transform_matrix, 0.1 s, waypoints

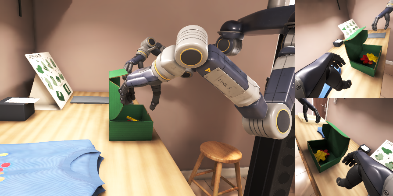R 543 -237 177, -4 31 -95, 84 52 13, 52, tips 15 14 124, 21 81 125, 4 81 125, -13 82 122, -28 84 109. L 582 198 180, -6 -40 -92, -79 58 -20, 54, tips 15 -13 124, 21 -81 125, 4 -82 125, -12 -82 121, -27 -84 109. Base. Camera 687 776 331, -20 -95 -23, -98 19 7
right matrix: -0.535 0.844 -0.037 0.543 0.797 0.520 0.307 -0.237 0.279 0.135 -0.951 0.177; gripper: 0.052; thumb: 0.015 0.014 0.124; index: 0.021 0.081 0.125; middle: 0.004 0.081 0.125; ring: -0.013 0.082 0.122; little: -0.028 0.084 0.109
left matrix: -0.613 -0.787 -0.060 0.582 -0.710 0.583 -0.396 0.198 0.347 -0.200 -0.916 0.180; gripper: 0.054; thumb: 0.015 -0.013 0.124; index: 0.021 -0.081 0.125; middle: 0.004 -0.082 0.125; ring: -0.012 -0.082 0.121; little: -0.027 -0.084 0.109
base: 0.000 0.000 0.000

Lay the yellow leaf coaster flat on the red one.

right matrix: -0.591 0.794 -0.144 0.628 0.679 0.586 0.442 -0.223 0.436 0.163 -0.885 0.177; gripper: 0.054; thumb: 0.015 0.012 0.124; ring: -0.013 0.083 0.121
left matrix: -0.610 -0.778 -0.150 0.635 -0.659 0.603 -0.450 0.158 0.440 -0.176 -0.880 0.175; thumb: 0.015 -0.012 0.124; little: -0.027 -0.085 0.109
